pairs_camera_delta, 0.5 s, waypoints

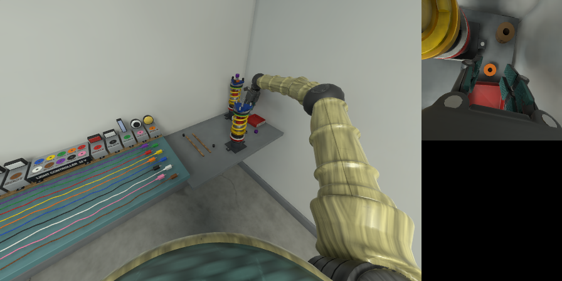R 287 -256 1091, -10 56 82, 90 -30 31, 48. Base. Camera 1342, 0 -74 -67

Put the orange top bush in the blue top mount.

position x=-3 y=+36 z=+44 grip=-1
